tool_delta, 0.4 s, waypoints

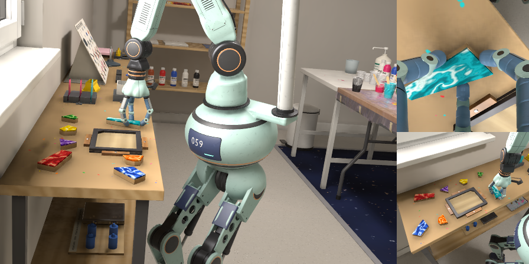R -179 476 1710, 0 100 0, 35 0 -94, 46, tips 0 -31 147, 27 15 147, -27 16 147. Base. Camera 499, 3 28 96, 100 -10 0

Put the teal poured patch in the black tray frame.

R500500491500500500483t500504499i495497498m505497498
